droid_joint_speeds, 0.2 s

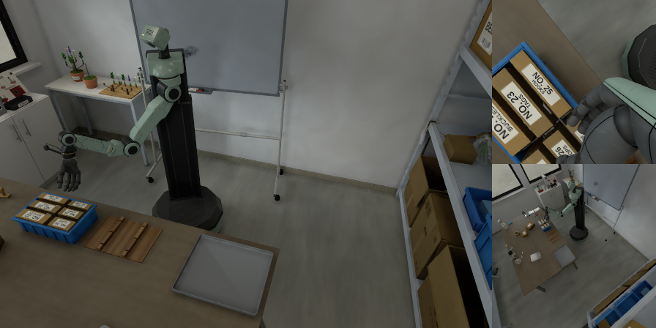R joints 63 42 85 13 -111 138, 463 -595 211, 79 -25 -55, -55 9 -83, 46, tips 20 23 149, 27 88 150, 5 89 150, -16 90 145. Torso joints 572. Base. Camera 1835 97 1334, -77 16 -62, 20 98 2

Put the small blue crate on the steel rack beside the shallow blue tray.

[-0.06, -0.04, -0.21, -0.20, 0.01, 0.43, 0.60, 0.000, 0.000, 0.000, 0.000, 0.000, 0.000, 0.000, 0.000, 0.000, 0.000, 0.000, 0.000, 0.000, 0.000, 0.000, 0.00]
